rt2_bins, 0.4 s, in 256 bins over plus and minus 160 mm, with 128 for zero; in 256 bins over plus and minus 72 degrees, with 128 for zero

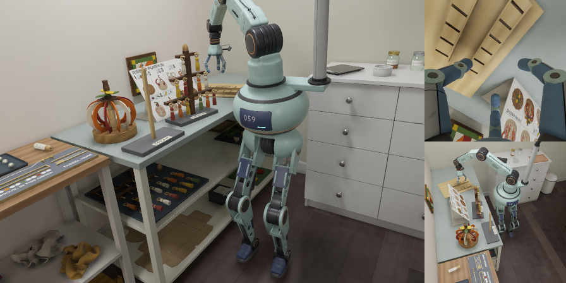R -410 -495 922, 0 0 -100, 94 34 0, 81, tips 0 -49 147, 42 25 147, -42 24 146. Base. Camera 1178 566 1283, -75 -53 -40, -55 83 -7

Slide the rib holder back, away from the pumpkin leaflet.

0 128 135 135 128 128 128 110 128 128 128 128 128 128 128 128 128 128 128 128
